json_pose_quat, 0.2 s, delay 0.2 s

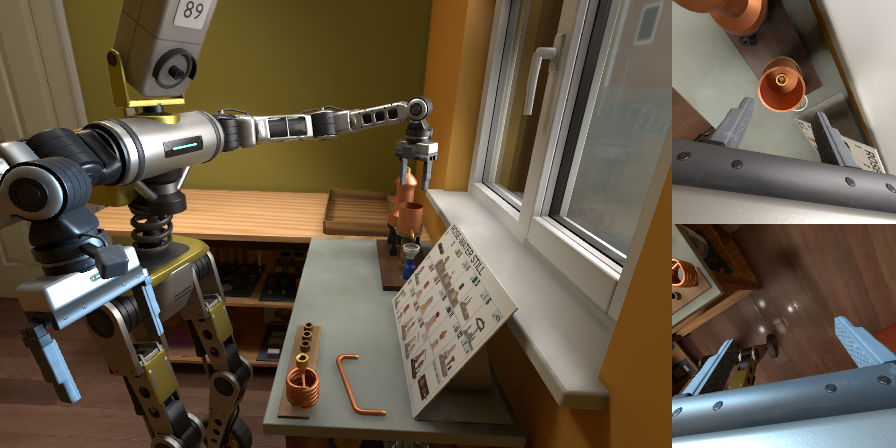R 324 -400 262, 20 0 -98, 0 -100 0, 110. L 549 426 303, 2 3 -100, 89 -45 1, 67. Base. Camera 695 -657 579, -31 88 -36, 94 34 2
{"right": {"position": [0.324, -0.400, 0.262], "rotation": [0.000, -0.995, -0.002, -0.099], "gripper": 0.110}, "left": {"position": [0.549, 0.426, 0.303], "rotation": [0.006, -0.853, -0.522, -0.015], "gripper": 0.067}, "base": [0.000, 0.000, 0.000]}

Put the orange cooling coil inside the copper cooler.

{"right": {"position": [0.323, -0.400, 0.262]}, "left": {"position": [0.561, 0.371, 0.373], "rotation": [0.018, -0.913, -0.406, -0.038], "gripper": 0.040}}
